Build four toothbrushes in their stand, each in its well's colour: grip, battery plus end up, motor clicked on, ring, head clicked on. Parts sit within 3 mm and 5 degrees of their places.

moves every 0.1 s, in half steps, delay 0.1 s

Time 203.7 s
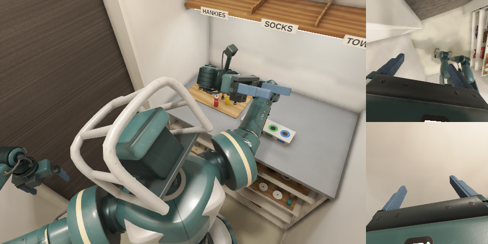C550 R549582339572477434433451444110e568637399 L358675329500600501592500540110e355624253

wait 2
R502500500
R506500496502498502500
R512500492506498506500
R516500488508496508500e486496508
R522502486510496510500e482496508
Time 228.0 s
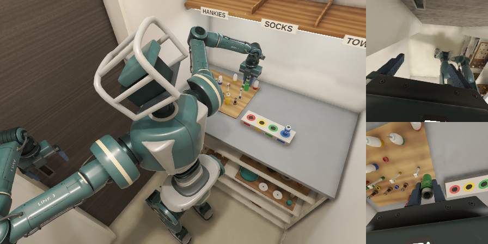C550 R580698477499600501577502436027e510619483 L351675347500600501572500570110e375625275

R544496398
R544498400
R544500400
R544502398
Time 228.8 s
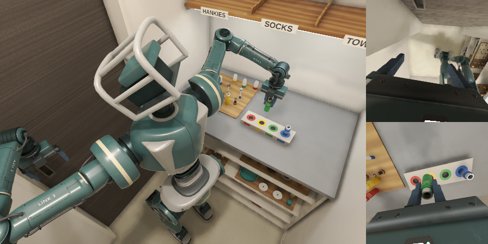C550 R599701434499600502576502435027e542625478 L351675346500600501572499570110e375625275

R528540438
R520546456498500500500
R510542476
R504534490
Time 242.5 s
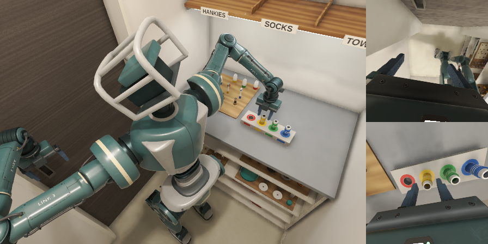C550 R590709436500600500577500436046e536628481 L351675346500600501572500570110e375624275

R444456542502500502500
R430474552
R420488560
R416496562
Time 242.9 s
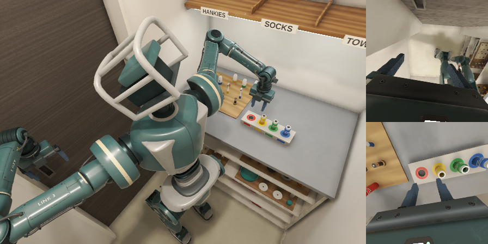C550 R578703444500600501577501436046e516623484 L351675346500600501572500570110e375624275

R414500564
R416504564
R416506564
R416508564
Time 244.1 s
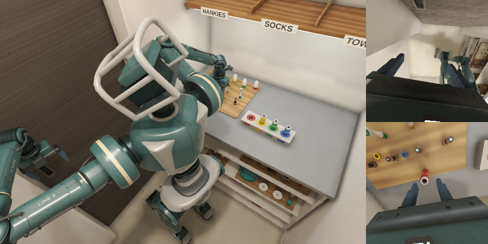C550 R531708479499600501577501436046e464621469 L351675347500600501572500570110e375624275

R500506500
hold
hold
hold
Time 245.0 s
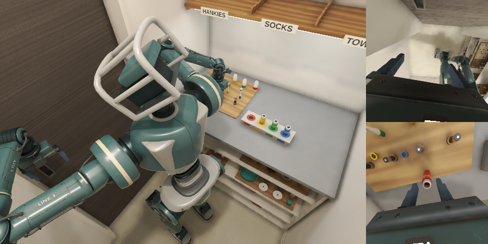C550 R532716479499600501577501436046e466626471 L351675347500600501572499570110e375624275

R500544500
R500528500
hold
R500504500
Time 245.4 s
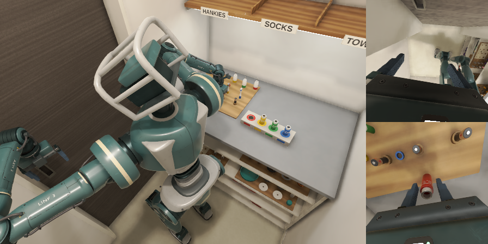C550 R532723479499600501577501436046e467631473 L351675347500600501572500570110e375624275

hold
R500500500500500500475
hold
hold
hold
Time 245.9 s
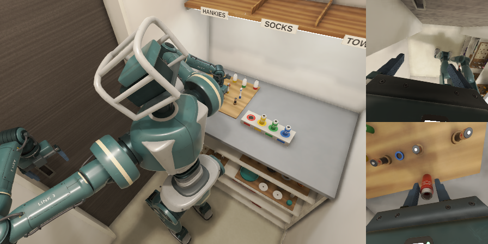C550 R532723479499600501577501436030e467631473 L351675346500600501572500570110e375624275

hold
hold
R502492498
R502480498500500500490
R512472492
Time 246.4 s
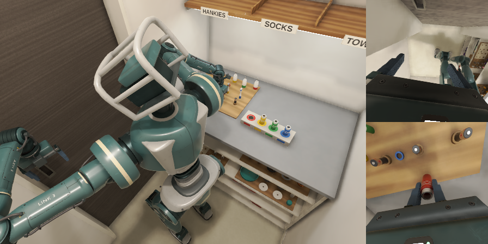C550 R532722479499600501577501436027e467629473 L351675347500600501572500570110e375624275

R528470480
R546474466
R562478456
R574480446
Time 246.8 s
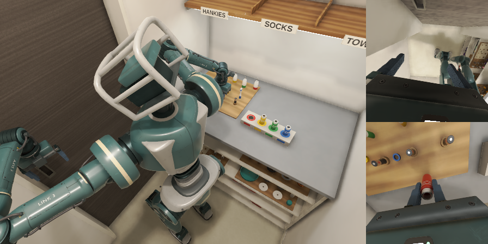C550 R539716474499600501577502436027e474628477 L351675346500600501572499570110e375624275

R582482440e586504538
R586484436e598506536
R586488436
R584490438
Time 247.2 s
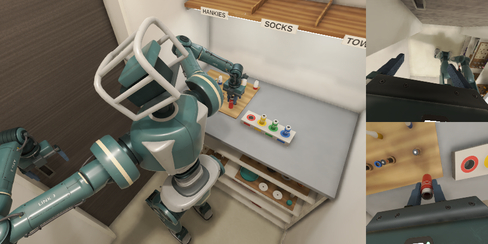C550 R557712461499600501577502436027e494629484 L351675346500600501572499570110e375625275

R580492442
R572494448
R560498456
R544502468
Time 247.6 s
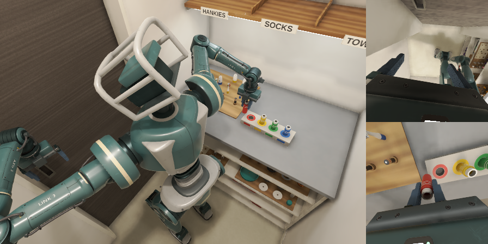C550 R574711448499600501577502436027e515633486 L351675346500600501572499570110e375625275

R530508478
R516512488
R506510496
R502506500
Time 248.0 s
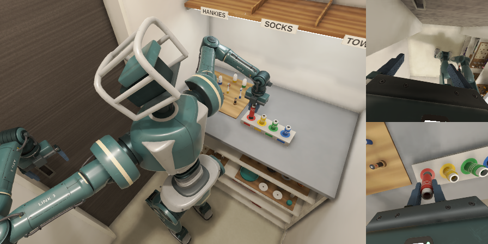C550 R579713445499600501577501436027e521634486 L351675346500600501572499570110e375625275

hold
hold
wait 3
R498502500
R498506500498500500500
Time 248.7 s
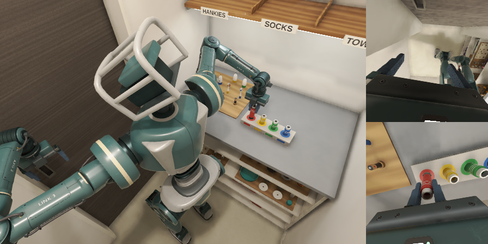C550 R579713445499600501577501436027e521634486 L351675346500600501572500570110e375625275

R498510498
R498512498
R500510500
R502510502
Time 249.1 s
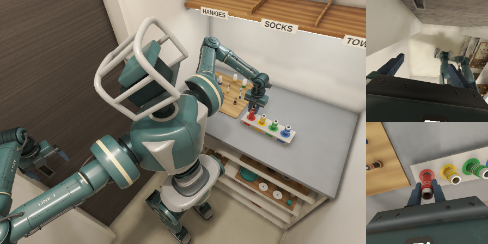C550 R578716445499600500577501436027e521635486 L351675346500600501572499570110e375625275

R502510502
R500512500
R500510500
R500510500
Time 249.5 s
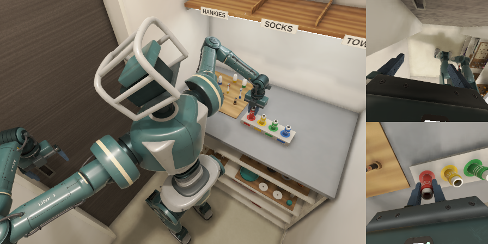C550 R579718445499600500577501436027e522635485 L351675346500600501572499570110e375625275

R500510500
R500510500
R500508500
R500508500
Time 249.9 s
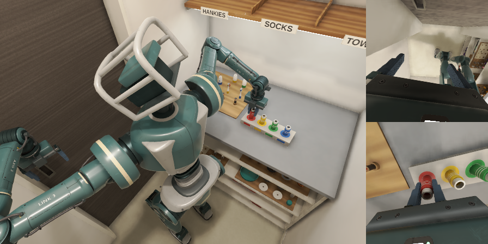C550 R579720445499600500577501436027e523635485 L351675346500600501572500570110e375625275

R500508500
R500510500
R500510500
R500508500
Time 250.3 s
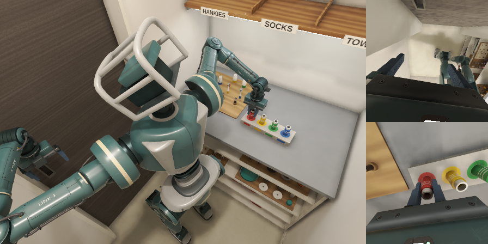C550 R579722445499600500577501436027e524636485 L351675346500600501572500570110e375625275

R500506500
R500504500
hold
hold
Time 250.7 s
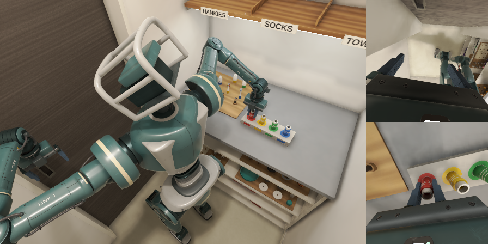C550 R579723445499600500577501436027e524636485 L351675346500600501572500570110e375625275

R500500500500500500516
hold
hold
hold
R500498500
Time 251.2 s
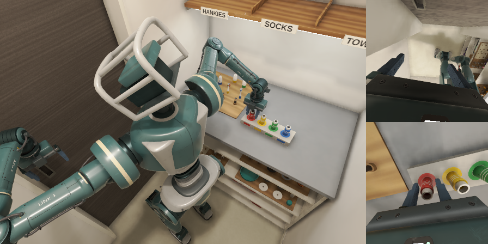C550 R579723445499600500577501436043e524636485 L351675346500600501572500570110e375625275

R500484500
R498466500
R498448500
R498434502
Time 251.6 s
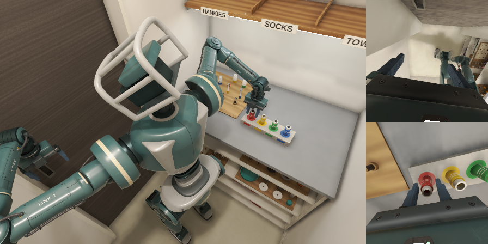C550 R578718445499600500577501436043e521635486 L351675346500600501572500570110e375625275

R492434516
R482442538
R472466562
R464494578500500500489
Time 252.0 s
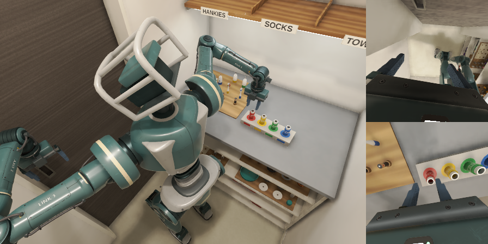C550 R576705450499600500577501436043e510632486 L351675346500600501572500570110e375625275

R460516588
R458526592
R458532588
R462536580502498500500
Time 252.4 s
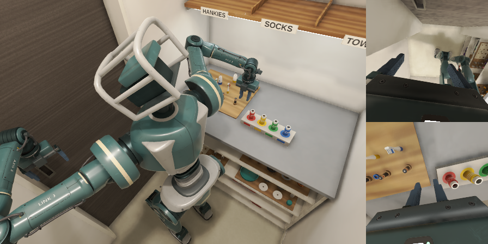C550 R567708469499600500577501436032e496632485 L351675346500600501572500570110e375625275

R472538560
R482538538
R492528518
R498516506
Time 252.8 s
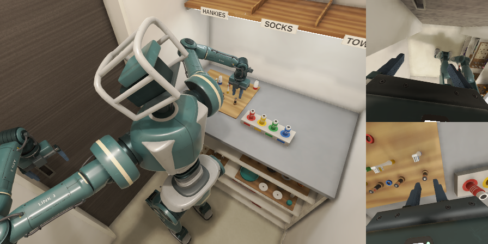C550 R562717481499600501577501436032e492635484 L351675347500600501572500570110e375625275

R500506500
hold
hold
R500500500
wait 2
R502514500
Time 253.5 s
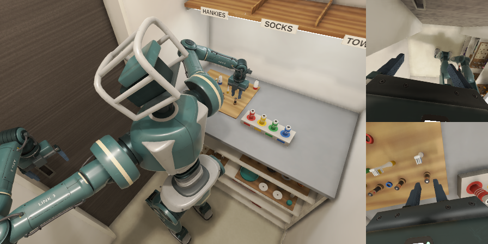C550 R562717481499600501577501436032e492635484 L351675346500600501572500570110e375625275

R502526502
R502526502
R500520500
hold
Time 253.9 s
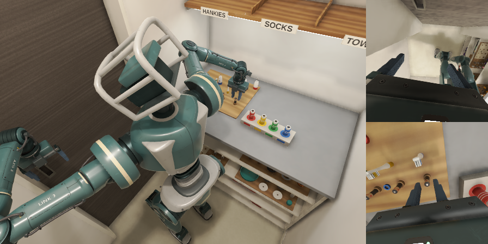C550 R562722481499600501577501436032e493637485 L351675347500600501572499570110e375625275

R500504500
hold
R500500500500500500477
hold
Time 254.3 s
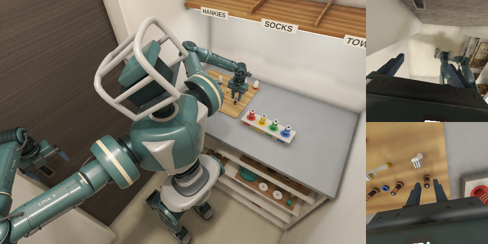C550 R562723481499600501577501436024e494638485 L351675346500600501572500570110e375625275

hold
hold
hold
R500500500500500500495
R500494500500500500495
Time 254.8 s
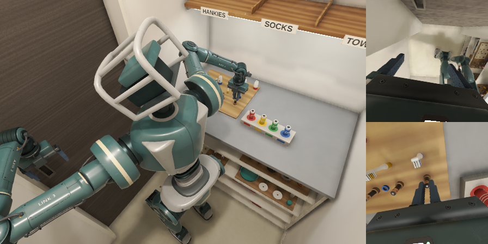C550 R562723481499600501577501436012e494638485 L351675346500600501572500570110e375625275

R500484500
R502472498
R506462492
R518458476
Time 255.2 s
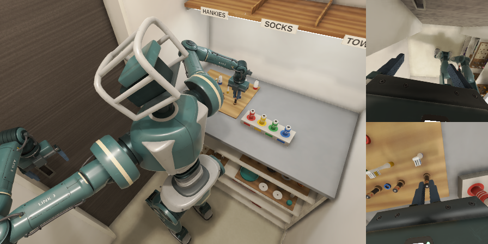C550 R563716480499600501577501437012e493635485 L351675347500600501572500570110e375625275

R534460458
R550464440
R558468430
R564470420
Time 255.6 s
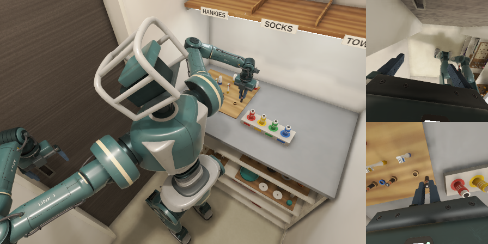C550 R572709469499600501577501436012e502633486 L351675347500600501572499570110e375625275

R566470416
R568470414
R568472416
R570474416
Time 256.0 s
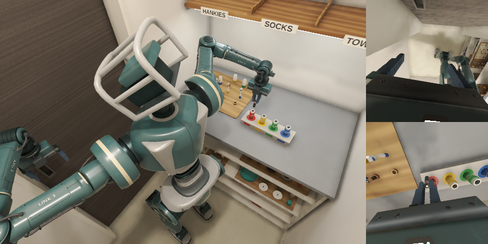C550 R588702448499600501577501437012e522634485 L351675346500600501572499570110e375625275

R570474414500502500500
R570474414
R568476414
R566480418
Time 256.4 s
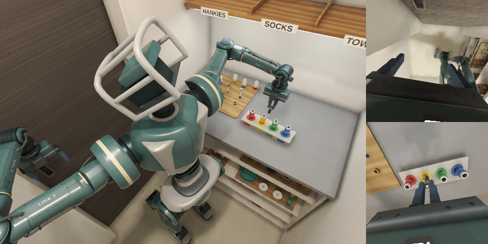C550 R601698432499600501577502436012e544637479 L351675346500600501572499570110e375625275

R564486422
R556492430
R548500440
R536508456
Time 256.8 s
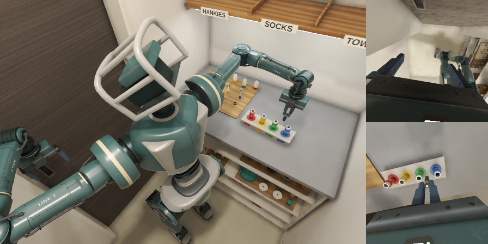C550 R614696417499600501577502436012e560640468 L351675346500600501572499570110e375625275

R522518474
R510520488
R502514498
R500506500
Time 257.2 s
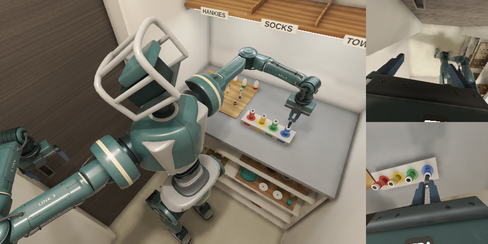C550 R617700413499600501577501436012e563641465 L351675346500600501572499570110e375625275

hold
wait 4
R500502500
R500506498498500498500
R500510496
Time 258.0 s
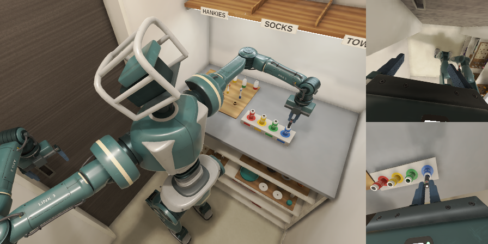C550 R617701413500600500577500436012e563641465 L351675346500600501572500570110e375625275

R500512498
R502512500
R502510502
R500510500
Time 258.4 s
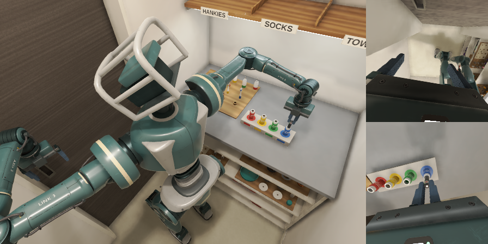C550 R617703413500600500577500436012e563641465 L351675346500600501572500570110e375625275

R500512500
R500512500
R500510500
R500510500
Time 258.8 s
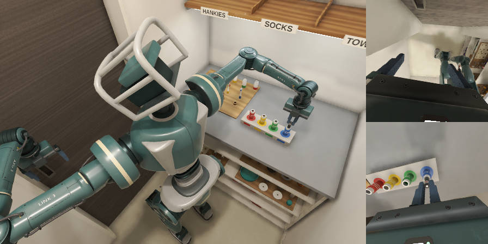C550 R617705413500600500577500436012e563641465 L351675346500600501572500570110e375625275

R500512500
R500512500
R500512500
R500510500
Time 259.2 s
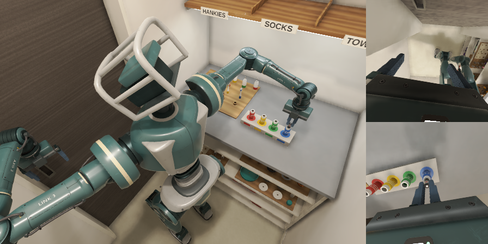C550 R617708413500600500577500436012e564641465 L351675346500600501572500570110e375625275

R500510500
R500510500
R500512500
R500512500
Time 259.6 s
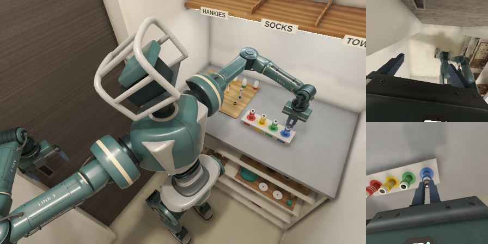C550 R617710413500600500577500436012e564641465 L351675346500600501572500570110e375625275

R500512500
R500510500
hold
hold
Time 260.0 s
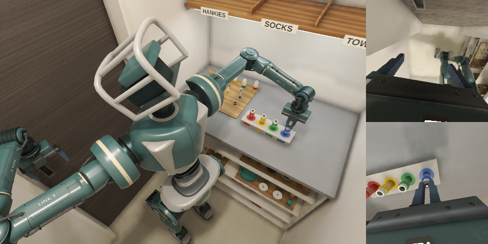C550 R617712413500600500577500436012e564641464 L351675346500600501572499570110e375625275

R500500500500500500520
hold
hold
hold
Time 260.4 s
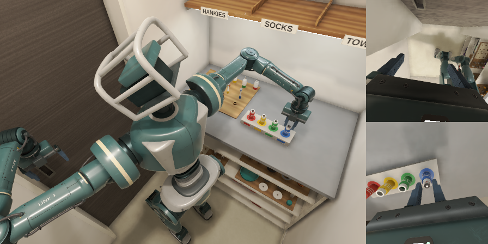C550 R617712413500600500577500436032e564641464 L351675346500600501572500570110e375625275

hold
R500490500
R498476502
R488466514
R474462530
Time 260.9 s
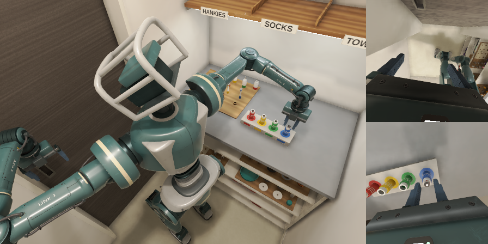C550 R616709413500600500577500436032e563641466 L351675346500600501572500570110e375625275

R458466548
R444478562
R434492574
R430500580
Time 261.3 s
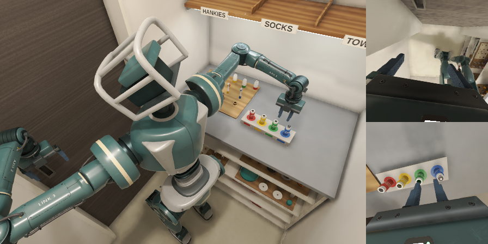C550 R605703427500600500577500436032e549636476 L351675346500600501572500570110e375625275

R428506580
R426510580502500502500e404484536
R428510580e404488528
R430512580e400486522
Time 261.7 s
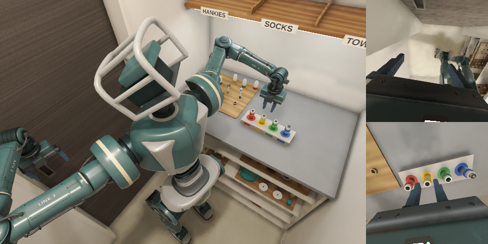C550 R591704442500600501577501436032e528633484 L351675346500600501572500570110e375625275

R430512580e402490514
R428512580e398492508
R428512580e402490500
R430512580e406490494
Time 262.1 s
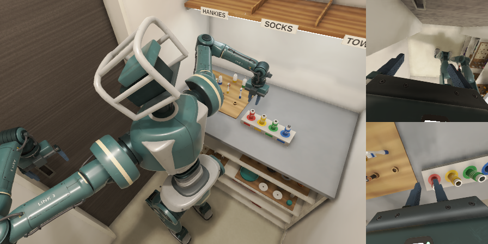C550 R575707459500600501577501436032e506631486 L351675347500600501572500570110e375625275

R430512580e412492488
R430514580e416496484
R430516580e424500482
R430518580e430502480
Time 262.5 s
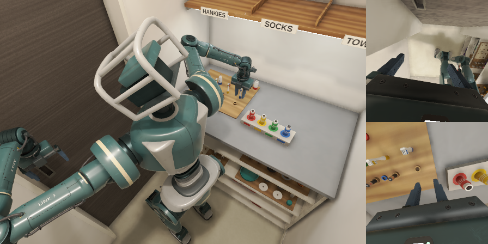C550 R560709476500600501577501436032e488630483 L351675346500600501572500570110e375625275

R434520574e442504480
R440522566
R454524550
R470526536
